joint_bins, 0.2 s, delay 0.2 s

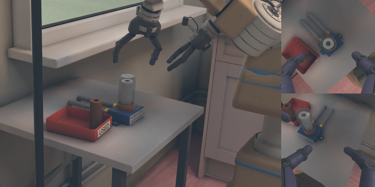R joints 119 5 -115 134 -61 -38 -83, 385 -43 166, 61 34 -72, 49 -87 0, 66, tips 0 -41 146, 0 41 147. L joints 130 15 -118 112 -55 8 -122, 429 110 202, 33 -13 -93, -62 -78 -11, 99, tips 0 58 146, 0 -57 147. Torso joints 478. Base. Camera -257 1225 585, 48 -81 -35, -85 -53 6

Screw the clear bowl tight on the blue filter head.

128 128 128 128 128 128 127 134 128 128 128 128 128 128 132 132 129 153 125 104 146 201 128 128 128 128 128 128 128 128 128 128
